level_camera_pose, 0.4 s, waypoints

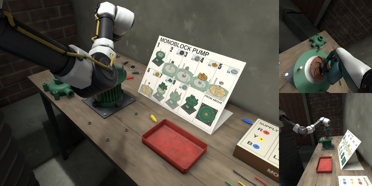R -156 390 798, 1 100 0, -83 1 55, 2, tips 18 34 106, 18 58 108, 6 44 63, -10 41 57, -22 41 51. Base. Camera 592, -1 57 82, 100 1 0
R461597449501600500417501555002t500500500i500500500m500500500r500500500l500500500 B500500500

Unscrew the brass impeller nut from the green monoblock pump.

R461598449500600500412500547000t501509495i502491496m500501500r500502499 B500500499
